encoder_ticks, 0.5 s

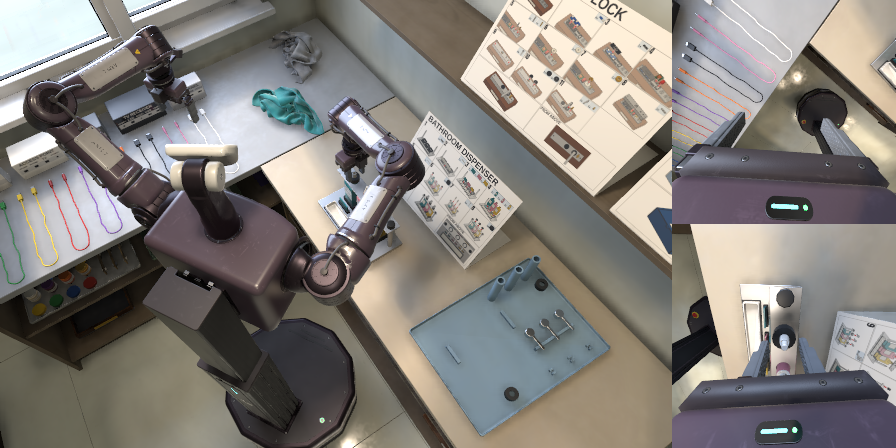R joints 102 10 -115 73 -72 17 89, 552 -49 960, 0 -1 -100, 90 -43 0, 42. L joints -1 136 1 105 -75 44 112, 399 444 1179, 0 0 -100, 0 -100 0, 110. Torso joints 767. Base. Camera -271 -475 2190, 44 28 -86, 44 -89 -6
3208,2166,745,2882,1231,2245,3058,42,2037,3597,2058,3237,1198,2550,3318,110,767,0,0,2048

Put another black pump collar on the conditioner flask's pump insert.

3319,2436,702,3200,1237,2211,3055,48,2035,3595,2057,3237,1200,2548,3318,110,768,0,0,2048
